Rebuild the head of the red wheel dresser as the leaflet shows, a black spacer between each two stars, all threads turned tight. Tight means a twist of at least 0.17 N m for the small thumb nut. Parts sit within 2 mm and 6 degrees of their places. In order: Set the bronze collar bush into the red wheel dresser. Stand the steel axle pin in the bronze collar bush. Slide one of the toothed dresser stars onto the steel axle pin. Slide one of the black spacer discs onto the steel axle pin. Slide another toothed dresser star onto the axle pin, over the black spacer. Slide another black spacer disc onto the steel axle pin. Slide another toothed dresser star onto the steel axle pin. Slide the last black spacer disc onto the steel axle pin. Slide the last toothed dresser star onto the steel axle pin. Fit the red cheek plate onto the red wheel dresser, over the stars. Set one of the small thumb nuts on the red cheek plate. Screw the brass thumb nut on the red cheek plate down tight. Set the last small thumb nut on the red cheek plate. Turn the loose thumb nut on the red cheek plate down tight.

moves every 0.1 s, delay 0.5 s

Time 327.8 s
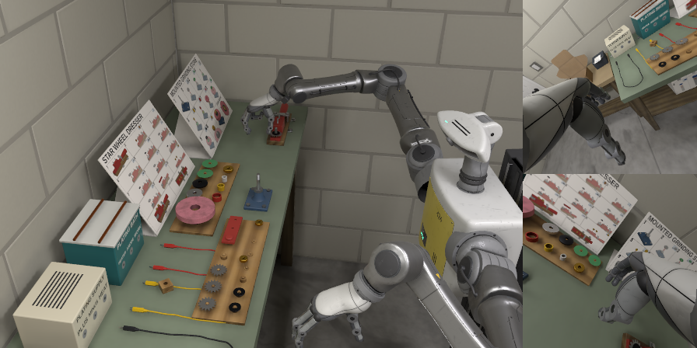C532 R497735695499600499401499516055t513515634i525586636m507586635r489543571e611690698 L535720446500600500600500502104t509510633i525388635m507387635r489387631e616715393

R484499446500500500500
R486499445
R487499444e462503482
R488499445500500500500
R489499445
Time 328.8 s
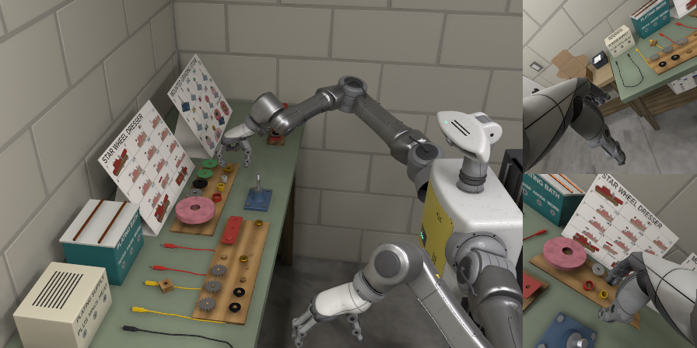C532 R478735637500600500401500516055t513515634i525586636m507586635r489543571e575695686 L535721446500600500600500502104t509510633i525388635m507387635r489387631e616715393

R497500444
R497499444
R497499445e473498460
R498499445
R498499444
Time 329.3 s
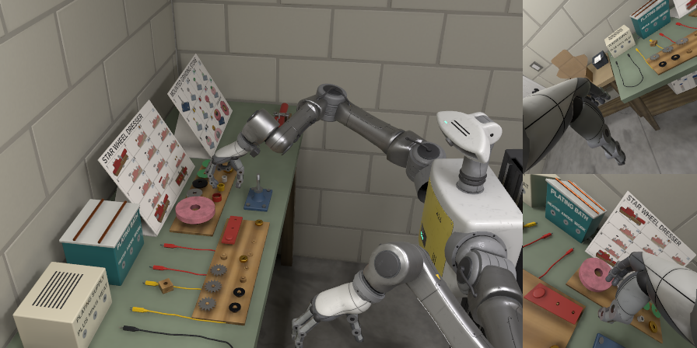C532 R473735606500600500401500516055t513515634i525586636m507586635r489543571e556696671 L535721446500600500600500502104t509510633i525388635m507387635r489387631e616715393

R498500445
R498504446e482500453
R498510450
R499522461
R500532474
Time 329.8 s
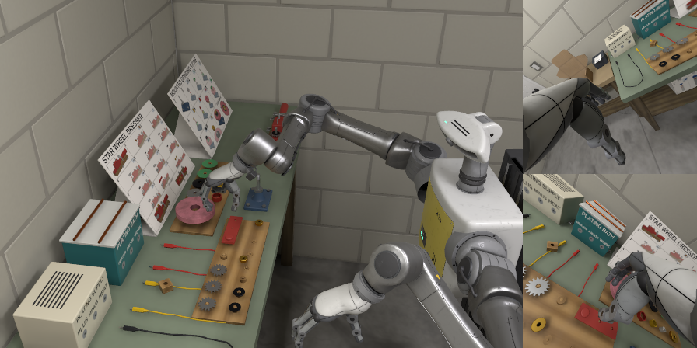C532 R471735576500600500401500516055t513515634i525586636m507586635r489543571e541696650 L535721446500600500600500502104t509510633i525388635m507387635r489387631e616715393

R500532487
R500525496
R501513501
R502504501
hold
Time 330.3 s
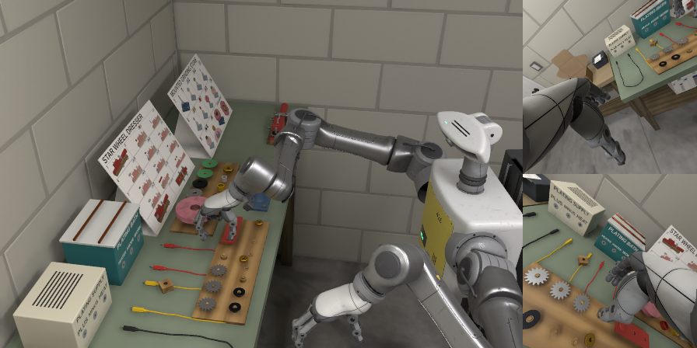C532 R470740548500600500401500516055t513515634i525586636m507586635r489543571e532698626 L535721446500600500600500502104t509510633i525388635m507387635r489387631e616715393

hold
hold
hold
R501499502
R502499503
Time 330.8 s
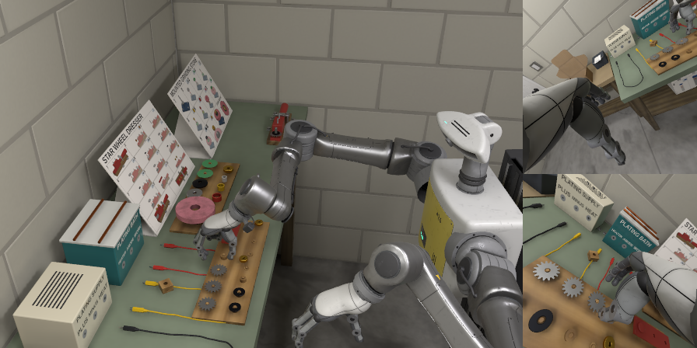C532 R470751544500600500401500516055t513515634i525586636m507586635r489543571e531705624 L535721446500600500600500502104t509510633i525388635m507387635r489387631e616715393

R502499503
hold
hold
R502508501500500501500
R502517502
R502522502501500502500e499511500
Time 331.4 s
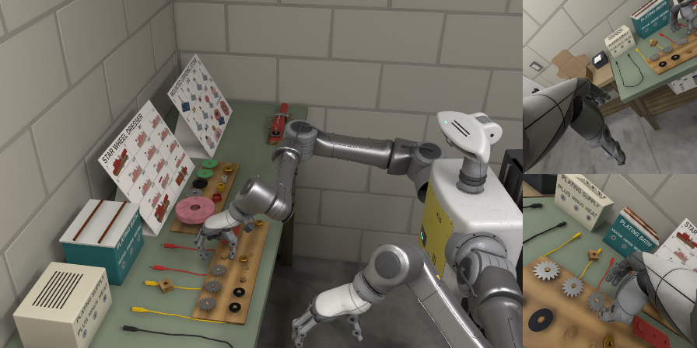C532 R470751545500600500401500516055t513515634i525586636m507586635r489543571e531705624 L535721446500600501600500502104t509510633i525388635m507387635r489387631e616715393

R502522501e499511499
R502519501e499512499
R502513501e500509501
R501506501
hold
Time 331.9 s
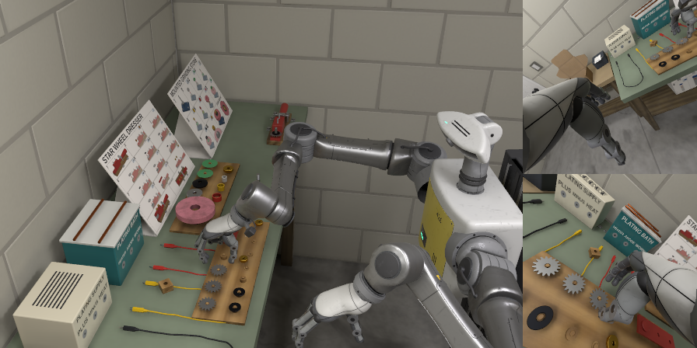C532 R470756545498600500401498516055t513515634i525586636m507586635r489543571e531707625 L535721446500600501600500502104t509510633i525388635m507387635r489387631e616715393

hold
hold
hold
hold
R501500501
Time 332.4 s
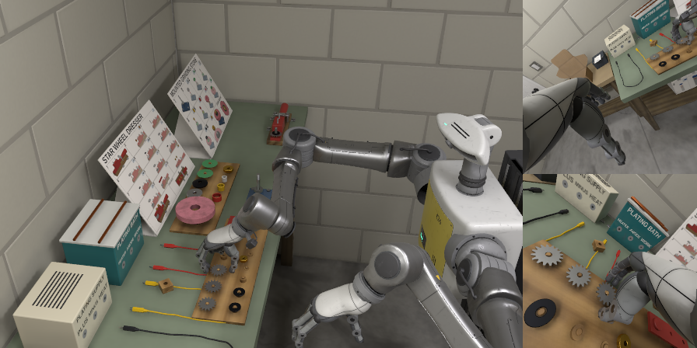C532 R470764545497600501401497516055t513515634i525586636m507586635r489543571e530711625 L535721446500600500600500502104t509510633i525388635m507387635r489387631e616715394

Rt500503500i500498500m500498500
R501500500t501506500i500495500m500495500
Ri500495500
Rt501504500i500494500m500495500
Rt501504500i500494500m500495500
Ri500494500m500495500
Rt500499500i500499499m500498500
Rt500504499i500497499r500500499
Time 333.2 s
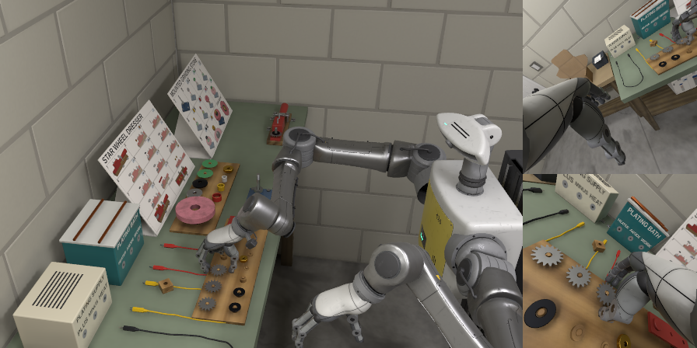C532 R470764545497600501401497516051t513518634i525584636m507584635r489543571e530711625 L535721446500600501600500502104t509510633i525388635m507387635r489387631e616715394

Rt501509499i500496499m500498499r500500497
Rt501513498i499494499m500496498
Rt501512498r500500497
Rt501512498i499492499m500495499r500500497
Rt501511498r500500497
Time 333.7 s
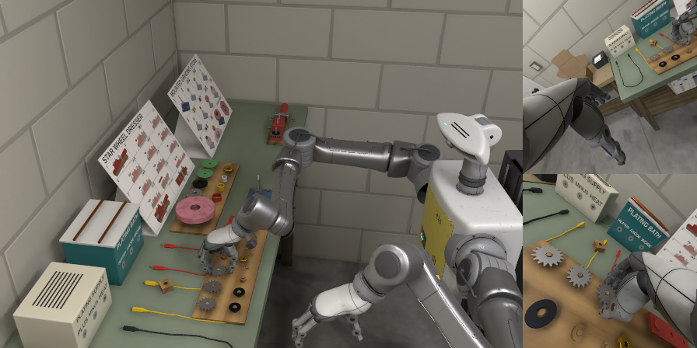C532 R470764545497600501401497516043t514520634i526578636m507578636r489543571e530711624 L535721446500600501600500502104t509510633i525388635m507387635r489387631e616715394

Rt501511498r500500497
Rt501511499r500501497
R501497502t501512498r500501497
R502489502t501512498r500501497
R502479504t501512498i499493499
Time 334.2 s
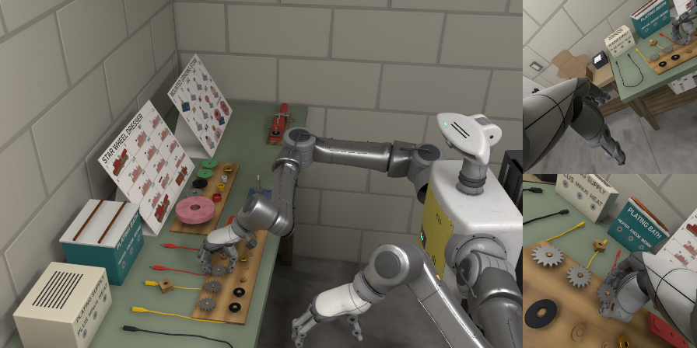C532 R470764545497600501401497516041t514522634i526579635m507578635r489543567e530711624 L535721446500600501600500502104t509510633i525388635m507387635r489387631e616715394

R503468510t501512498r500501498
R505460518500500501500
R506457526e509474521
R506456533t501512498r500501499
R505464541500500499500
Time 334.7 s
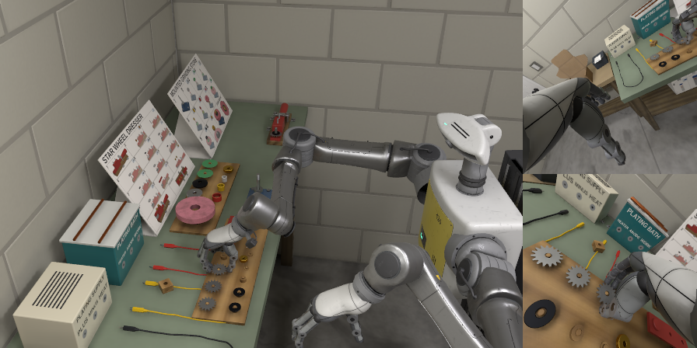C532 R470763545497600501401497516041t514521634i526578636m507578635r489544563e530711625 L535721446500600501600500502104t509510633i525388635m507387635r489387631e616715394

R504474549
R503486554
R503493556500500499500e522497541
R502497557e524498540
R502498557500500499500
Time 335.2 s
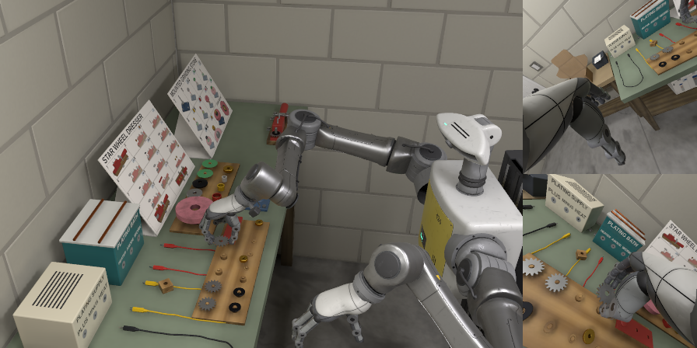C532 R472743555496600501401496516041t514521634i526578636m507578635r489546561e534699635 L535721446500600501600500502104t509510633i525388635m507387635r489387631e616715394

R502499556500500499500
R503499556500500499500
R503499557
R504499557500500499500e530499529
R506500557e531498527
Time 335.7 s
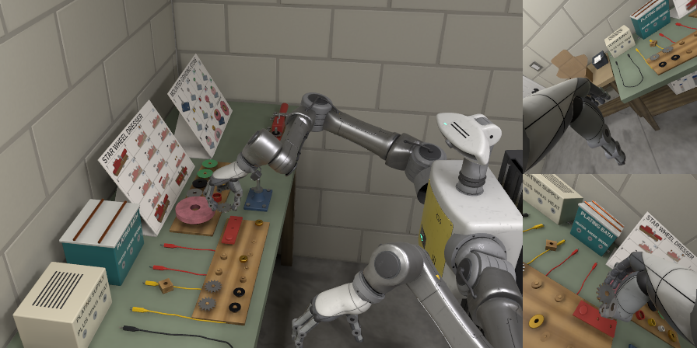C532 R473735583497600500401497516041t514521634i526578636m507578635r489546560e545696657 L535721446500600501600500502104t509510633i525388635m507387635r489387631e616715394

R507499556e532497525
R509499556500501500500
R510500555500501499500
R511499555
R513499554
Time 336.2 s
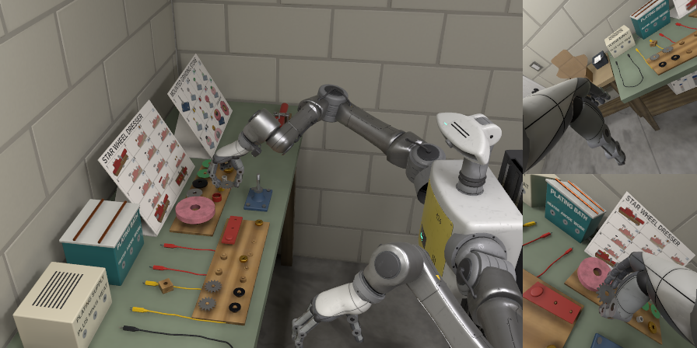C532 R474735614499600500401499515041t514521634i526578636m507578635r489546560e561697675 L535721446500600501600500502104t509510633i525388635m507387635r489387631e616715394

R515498554
R516499554
R517500554
R518499554
R519499552500500501500
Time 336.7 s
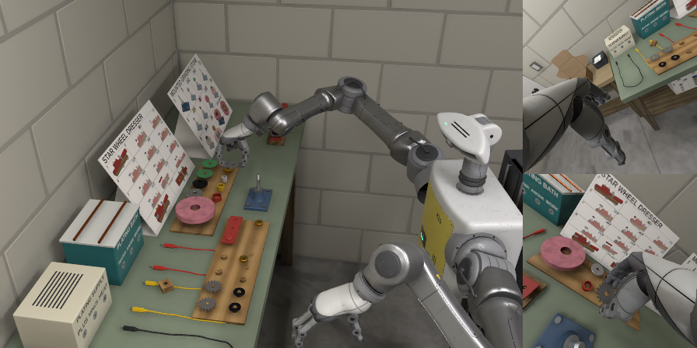C532 R478736643500600500401500516041t514521634i526578636m507578635r489546560e578696688 L535721446500600501600500502104t509510633i525388635m507387635r489387631e616715394

R520499552
R521499552
R522499552
R522499551
R523498551
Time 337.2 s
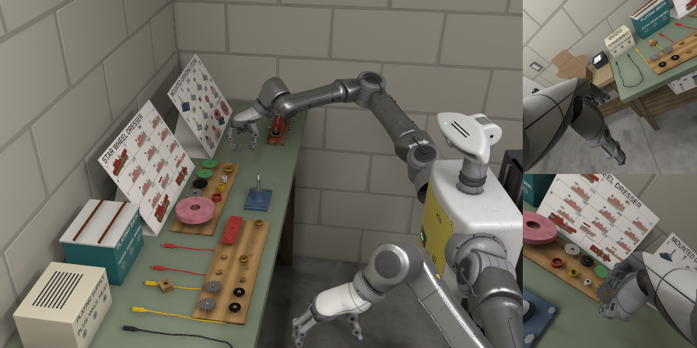C532 R486736673500600500401500516041t514521634i526578636m507578635r489546560e596694695 L535720446500600501600500502104t509510633i525388635m507387635r489387631e616715394

R523498551
R523499551
R522499551
R522500550
R521504547
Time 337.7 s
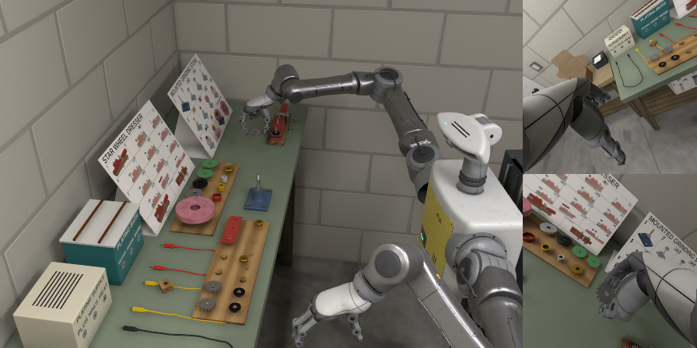C532 R497736704499600500401499516041t514521634i526578636m507578635r489546560e612691698 L535720446500600500600500502104t509510633i525388635m507387635r489387631e616715394

R519509541501500501500
R513514526
R507517511
R502511502
hold
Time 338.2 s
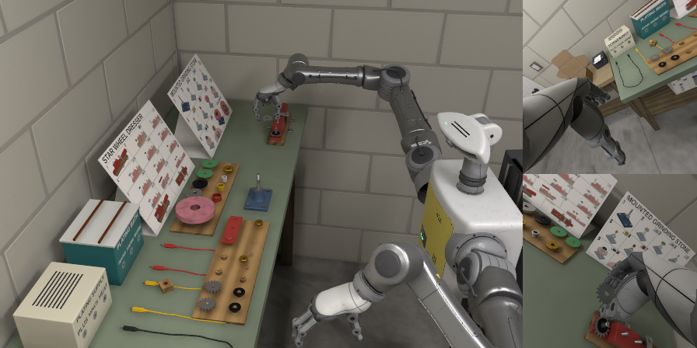C532 R507736729499600499401499516041t514521634i526578636m507578635r489546560e616690698 L535720446500600500600500502104t509510633i525388635m507387635r489387631e616715394

hold
hold
hold
hold
R500498498
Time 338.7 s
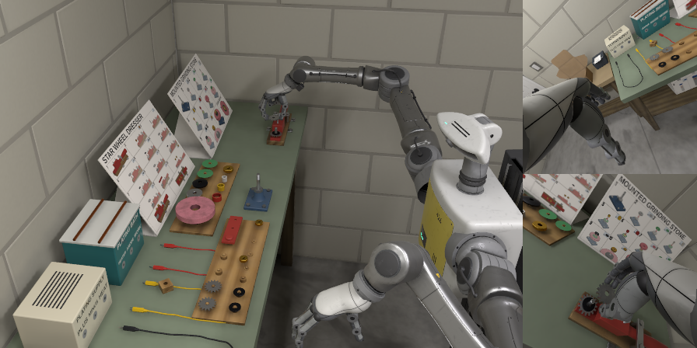C532 R512743741498600500401498515041t514521634i526578636m507578635r489546560e616691699 L535720446500600500600500502104t509510633i525388635m507387635r489387631e616715394

R500498497
R501498497499500500500
hold
R501499499
hold
R502501498
R505506496
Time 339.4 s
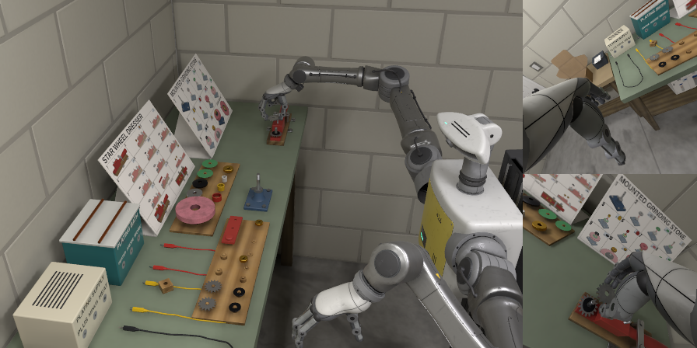C532 R512743741498600500401498516041t514521634i526578636m507578635r489546560e616691699 L535720446500600500600500502104t509510633i525388635m507387635r489387631e616715394

R508512494
R507516495
R505515496
R502510498
R501506499
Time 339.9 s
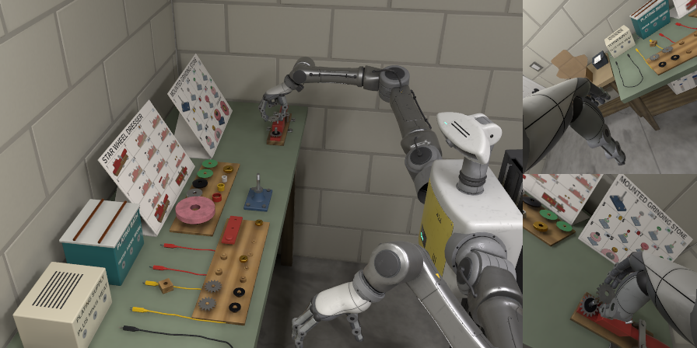C532 R513744740498600499401498516041t514521634i526578636m507578635r489546560e616691699 L535720446500600500600500502104t509510633i525388635m507387635r489387631e616715394

R501504499
R501502499
R501500499
hold
hold
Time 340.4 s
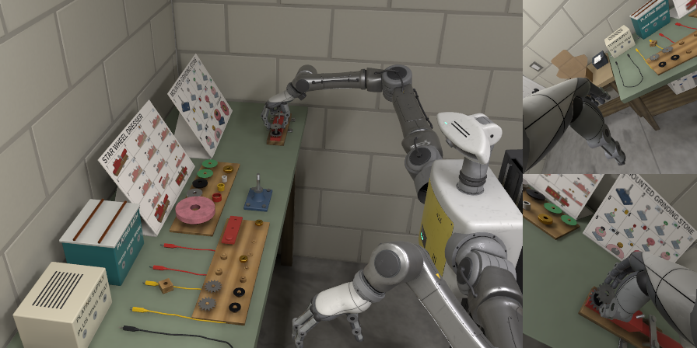C532 R515751739498600499401498516041t514521634i526578636m507578635r489546560e619690699 L535720446500600500600500502104t509510633i525388635m507387635r489387631e616715394

R501503499
R502508499
R502510499
R501508499
R501504499
hold
